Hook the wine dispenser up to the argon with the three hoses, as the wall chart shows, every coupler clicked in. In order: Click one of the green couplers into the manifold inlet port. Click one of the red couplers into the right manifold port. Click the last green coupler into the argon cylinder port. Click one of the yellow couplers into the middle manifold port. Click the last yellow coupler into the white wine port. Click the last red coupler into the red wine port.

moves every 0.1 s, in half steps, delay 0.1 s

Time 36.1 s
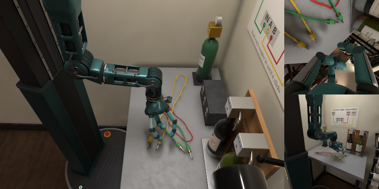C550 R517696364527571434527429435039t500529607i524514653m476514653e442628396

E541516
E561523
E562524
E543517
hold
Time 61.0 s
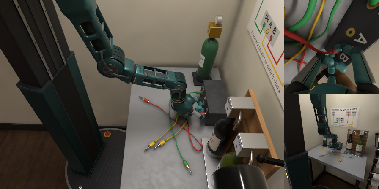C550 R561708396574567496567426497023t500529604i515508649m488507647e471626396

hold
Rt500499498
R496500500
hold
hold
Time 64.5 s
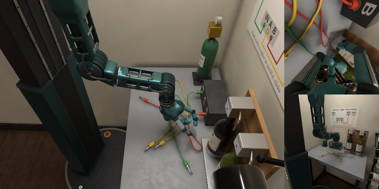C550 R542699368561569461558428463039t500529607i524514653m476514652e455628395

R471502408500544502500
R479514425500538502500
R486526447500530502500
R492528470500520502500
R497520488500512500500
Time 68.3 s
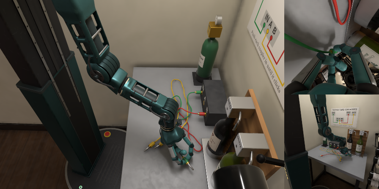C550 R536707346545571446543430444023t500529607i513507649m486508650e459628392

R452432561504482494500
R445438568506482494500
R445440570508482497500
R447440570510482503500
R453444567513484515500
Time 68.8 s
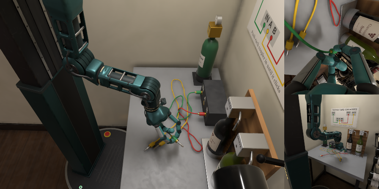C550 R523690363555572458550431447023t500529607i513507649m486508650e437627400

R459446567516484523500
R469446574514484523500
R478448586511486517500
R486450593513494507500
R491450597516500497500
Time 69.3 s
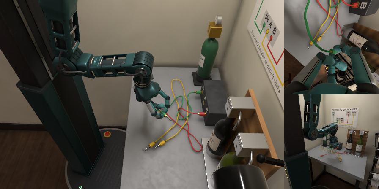C550 R514676384547584474566447447023t500529607i513507649m486508650e433626397

R493452599516498493500
R493452599513494491500
R493452599509486489500
R495454595505478488500
R498460584497472484500
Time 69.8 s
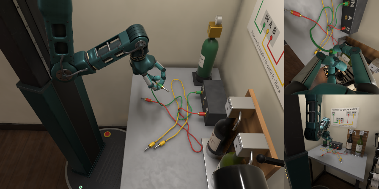C550 R512663410555583485566447446023t500529607i513507649m486508650e433626388

R505466572493470482500
R519468567500476478500
R533470566510482473500
R549470567514484477500
R561466572515482485500
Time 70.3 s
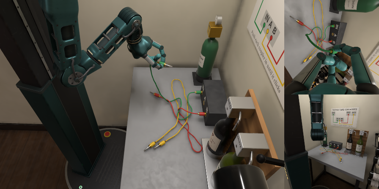C550 R518654429571570499564434460023t500529607i513507649m486508650e440627387

R567466573514482493500
R569466573510482497500
R569466573510482499500
R567466569508482499500
R560472556508486499500
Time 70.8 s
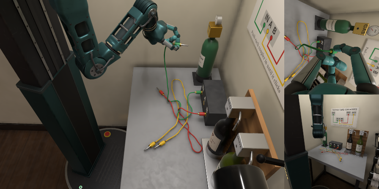C550 R536645449574565518566435463023t500529607i513507649m486508650e459628401

R553480538506488500500
R540488521504492500500
R525492510504496500500
R510496503502498500500
R502498502
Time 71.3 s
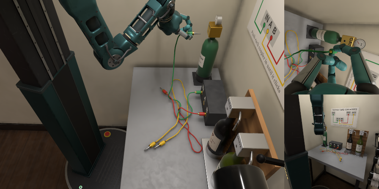C550 R547641456572564526569436466023t500529607i512507649m486508650e469626406

hold
R500500500
hold
hold
hold
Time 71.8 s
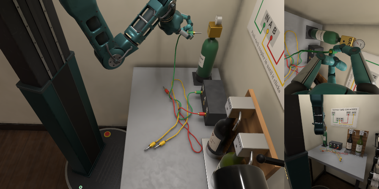C550 R547641456572564526569436466023t500529607i512507649m486508650e469626406

hold
hold
hold
hold
hold
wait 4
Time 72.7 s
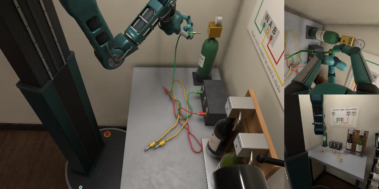C550 R547641456572564526569436466023t500529607i512507649m486508650e469626406

hold
hold
hold
hold
R502502506
R509504513500498502500
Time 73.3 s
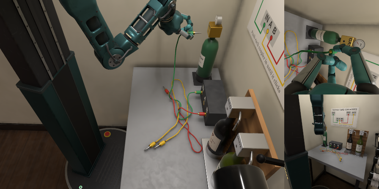C550 R547641456572564526569436466023t500529607i512507649m486508650e469626406

R518508527500496504500
R524510534500496504500
R528510528
R529506516500498502500
R528502506
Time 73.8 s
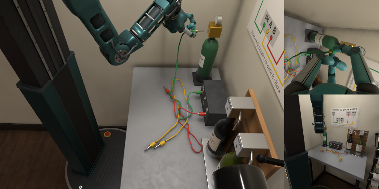C550 R553643463570566528571438468023t500529607i512507648m486508650e475624410

R528500500
R526500498
R528498498
R528498500
R530498500
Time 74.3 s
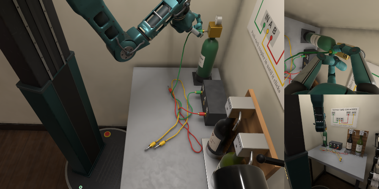C550 R560643463569566528572438468023t500529607i512507648m486508650e481622412

R534500500
R538500499
R538500499
R534502500
hold
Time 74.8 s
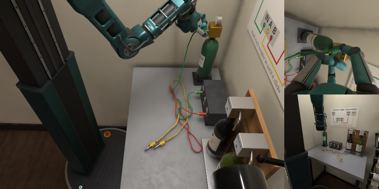C550 R564644463569567529572439469023t500529607i512507648m486508649e484620413

Rt500500498
R516500501t500499497
R508498501
R502500502
R496500500
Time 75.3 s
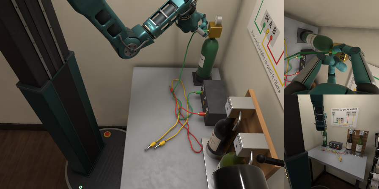C550 R564643463569566528572438468022t500529604i512507648m486508649e483620412

hold
R498500500
Rt500501502
Rt500501503
hold
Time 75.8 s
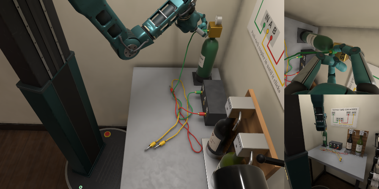C550 R564643463570566528572438468023t500529606i512507648m486508650e483621412

Rt500500498
hold
R496500500
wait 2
Rt500500501i503502499m498501499
Rt500500502i507504499m493504499
Rt500500502
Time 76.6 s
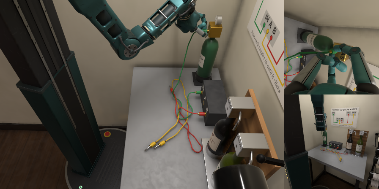C550 R563644463570566528572438468025t500529604i514508648m484509650e482621412

Rt500500502i507504498m493504498
Ri509505502m493504502
Rt500500498i506503504m496502503
Ri502501503m499500503
Ri500500503m501499502
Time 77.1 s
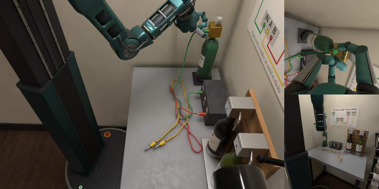C550 R563644463570566528572438468041t500529605i525514650m475514651e482621412

hold
hold
Rt500500501
Rt500500502
Rt500500502
hold
Rt500500501
R502500500
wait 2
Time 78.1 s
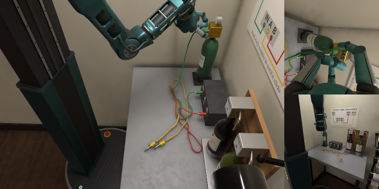C550 R563644463570566528572438468040t500529607i524514652m476514652e483621412

hold
hold
R492492497
R483482491500502500500
R467472480498514500500
R451472465494528500500
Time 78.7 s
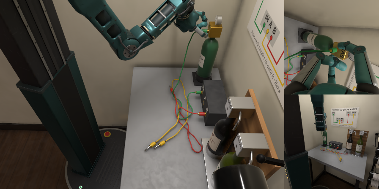C550 R561641462570566527571438467040t500529607i524514652m476514652e480622412

R448498447492540501500
R451530433490548501500
R457552427490552503500
R461558425490554503500
R463560424490554505500
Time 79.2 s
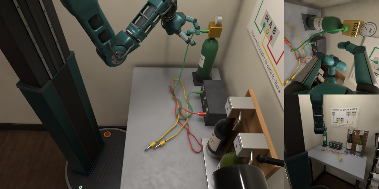C550 R548646445573568493555436446040t500529607i524514652m476514652e466626406

R463560426490552507500
R465558426490552507500
R465560426492554507500
R465558426492554507500
R465558424493552509500
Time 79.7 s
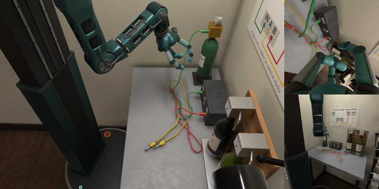C550 R538662424556570455528433431040t500529607i524514652m476514652e459628401

R465560424495552508500
R465560424497552510500
R467558424497552510500
R467558424497554510500
R464560422499554510500
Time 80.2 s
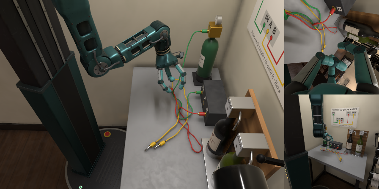C550 R527678404521571433499431427040t500529607i524514652m476514652e457628398

R466560422499552510500
R466560422501552510500
R466558422503552510500
R469556424503550510500
R469554428503548508500
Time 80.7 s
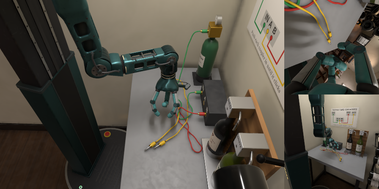C550 R517694383480571433471430435040t500529607i524514652m476514652e460628397

R471548436503542508500
R478538447502532506500
R486524465502522504500
R493514480502514500500
R495506492500506500500
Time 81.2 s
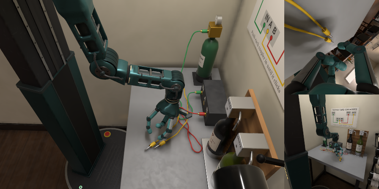C550 R510704369456571445456429444040t500529607i524514652m476514652e466627395

R498502498
hold
hold
R496508498
R490518499
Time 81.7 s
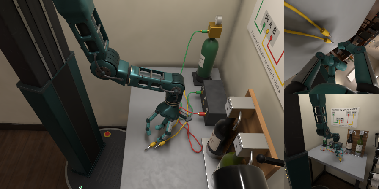C550 R509705369455571445455429445040t500529607i524514652m476514652e466627394

R482530499500498500500
R478538500
R484540501
R494536500
R502528500
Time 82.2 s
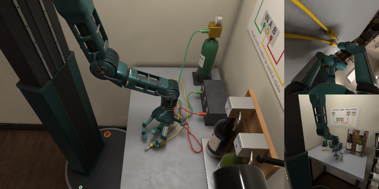C550 R505714369456570445456429445040t500529607i524514652m476514652e467627394

R506520498
R510510493i499499501
R511504489
R511500491
R508500495
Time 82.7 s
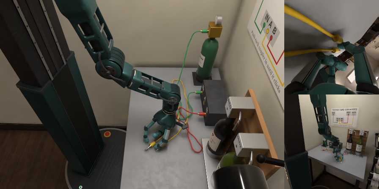C550 R508717367456571445456429445039t500529607i523514653m476514652e471626394

R504500498
hold
hold
hold
hold
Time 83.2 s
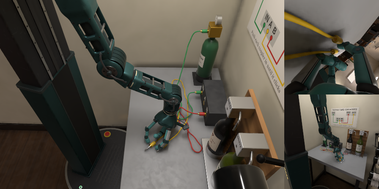C550 R508717367456571445456429445039t500529607i523513653m476514652e472626394

hold
R500492500
R500482500
R498472500
R498466500
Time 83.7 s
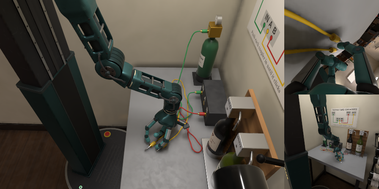C550 R508714367456571445456429445039t500529607i523513653m476514652e469627394

R500470500
R500480500
R500490500
hold
hold
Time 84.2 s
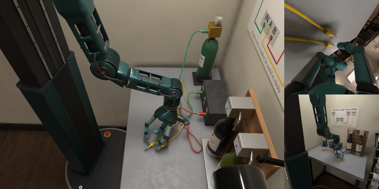C550 R508709367456571445456429445039t500529607i523513653m476514652e466627394

hold
R510502499
R520502499
R536504497500498500500
R548508499
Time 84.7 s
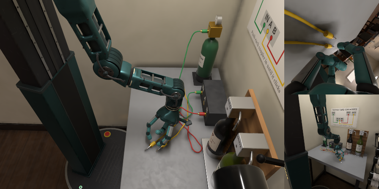C550 R512709366456571445456429445039t500529607i523513653m476514652e471626394

R548516499500498500500
R538524499
R520528499
R508526499502498498500
R500518500
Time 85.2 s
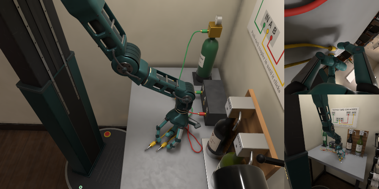C550 R520715366456570444457429444039t500529607i523513653m476514652e486621393

R500510500
R500506500
hold
R500500500
hold
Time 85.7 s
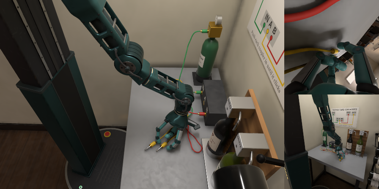C550 R520717366457571444457430444039t500529607i523513653m476514652e487621392

hold
hold
hold
hold
hold
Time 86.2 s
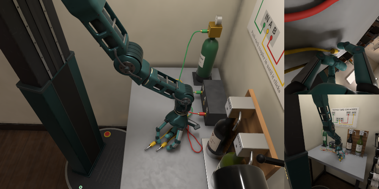C550 R520717366457571444457430444039t500529607i523513653m476514652e486621392

hold
hold
hold
hold
Ri497498500m503498501
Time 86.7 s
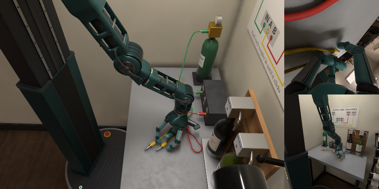C550 R520717366457571444457430444039t500529607i523513653m476514652e486621392

Ri490494499m509495501
Ri484491493m515491493
Ri485491492m516491492
Ri485491491m515491491
Ri485492491m515492491
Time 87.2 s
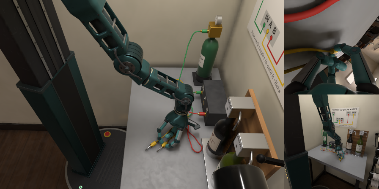C550 R520717366457571444457430444024t500529607i514508650m486508650e486621392

hold
hold
hold
hold
R500492500
R500484500500498500500
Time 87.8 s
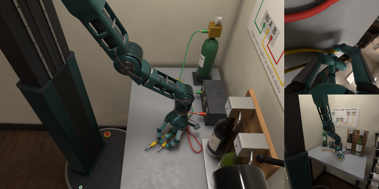C550 R520717366457571444457430444023t500529607i513508649m486508650e486621392

R500472502498492500500
R500466504498484498500
R498466506498476498500
R499468508498468498500
R503472514498464496500
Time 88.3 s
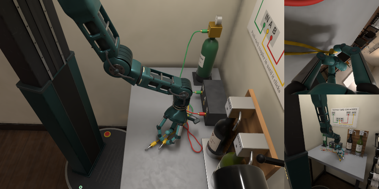C550 R520709367466571438464430439023t500529607i513507649m486508650e473626395

R505476518498464496500
R508482524498464496500
R510484525498464496500
R510488527498464496500
R510490527500464496500
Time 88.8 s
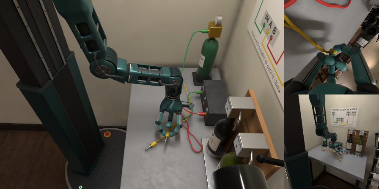C550 R523703372492571430483430431023t500529607i513507649m486508650e462628396

R510490527500464496500
R512488529500464496500
R512490529500464496500
R510490527502464496500
R510490527502464496500
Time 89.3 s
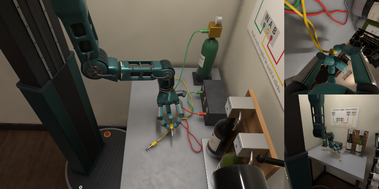C550 R527701380518570431504429429023t500529607i513507649m486508650e454628396

R510490527502464496500
R512490527502464496500
R510492525502464496500
R512490525502464496500
R510490525502464496500
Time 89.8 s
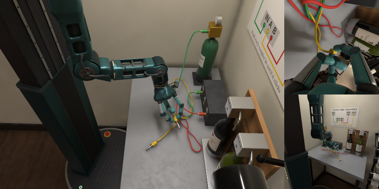C550 R530698387542570442525430433023t500529607i513507649m486508650e447628395

R512492527504464496500
R512494527504464496500
R512496527502464498500
R512500527504464498500
R512506525504464498500
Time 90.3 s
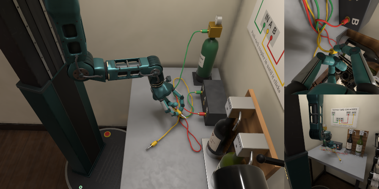C550 R534696395560570461544430443023t500529607i513507649m486508650e444628394

R512510523504464498500
R512514523504464498500
R514516523504464498500
R514518521504464498500
R515518519504464498500
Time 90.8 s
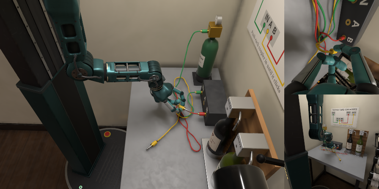C550 R538699402571569486558431457023t500529607i513507649m486508650e445628395

R519516519504464500500
R521514517504466500500
R519510511504470500500
R519508507504476500500
R514504503502484500500
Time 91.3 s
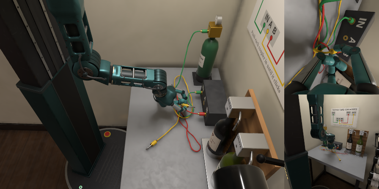C550 R543703406572568510568431474023t500529607i513507649m486508650e452628395

R508502501500490500500
hold
hold
hold
hold
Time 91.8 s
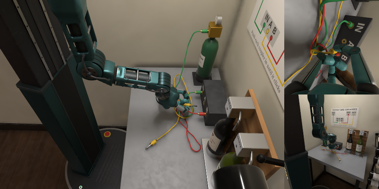C550 R544704407572568515570432478023t500529607i513507649m486508650e453628395

hold
hold
hold
R502500502
R504504506500498498500
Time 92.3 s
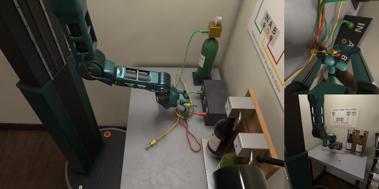C550 R544704407572568515570432478023t500529607i513507649m486508650e454628395

R509508513500496496500
R516514523500492494500
R522518529499490492500
R526516524500492494500
R529510516500496496500
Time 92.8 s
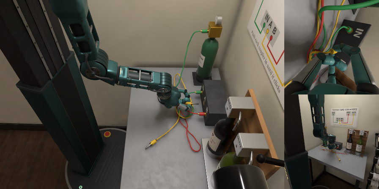C550 R548707412574565518567428483023t500529607i513507649m486508650e459628396

R530504506
R528502500
R528500498
R528498498
R530498500
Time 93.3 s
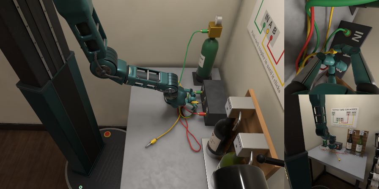C550 R556708413575564519567427483023t500529607i513507649m486508650e467627396

R532498500
R536498499
R540498499
R542498501t500500498
R544498501t500500497
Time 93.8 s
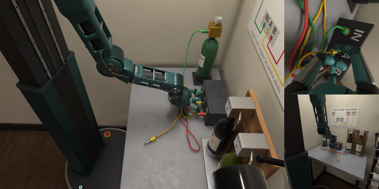C550 R559708413574565519568428483023t500529607i513507648m487508648e473626396

R536500501
hold
R514498501
R506496502
R500498502
